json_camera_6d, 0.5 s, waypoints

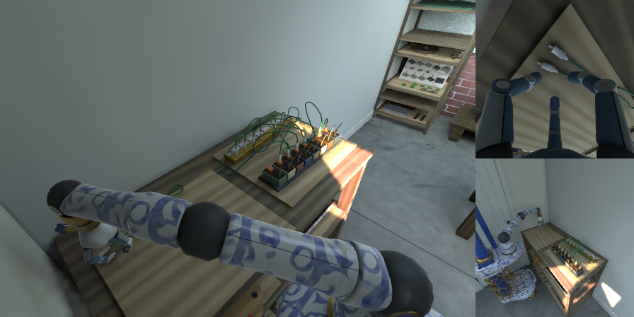R -352 255 723, 3 69 72, 51 -63 58, 49, tips 0 -32 147, 28 16 147, -28 16 146. Base. Camera 1537, -3 -78 -63
{"arm": {"position": [-0.352, 0.255, 0.723], "rotation": [-0.859, -0.354, 0.369, 0.511, -0.633, 0.582], "gripper": 0.049, "thumb": [0.000, -0.032, 0.147], "index": [0.028, 0.016, 0.147], "middle": [-0.028, 0.016, 0.146]}, "base": [0.000, 0.000, 0.000]}

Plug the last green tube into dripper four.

{"arm": {"position": [-0.353, 0.258, 0.722], "rotation": [-0.857, -0.357, 0.370, 0.514, -0.630, 0.582], "gripper": 0.049, "thumb": [0.000, -0.040, 0.147], "index": [0.025, 0.014, 0.148], "middle": [-0.025, 0.014, 0.147]}, "base": [0.000, 0.000, 0.000]}
